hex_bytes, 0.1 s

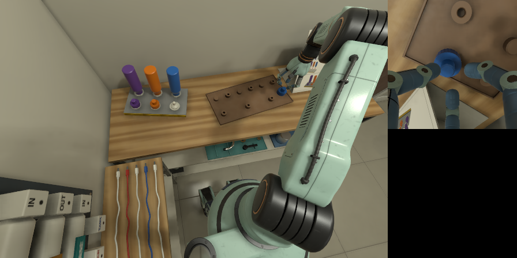R 475 626 565, -1 100 -1, -33 1 94, 34, tips 0 -25 146, 22 12 146, -22 13 146. Base. Head -14 64. Camera 1507, 0 90 44, 100 0 0

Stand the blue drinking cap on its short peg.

7ED7FB800800800800C2A800800800800800800800800800800800800800800
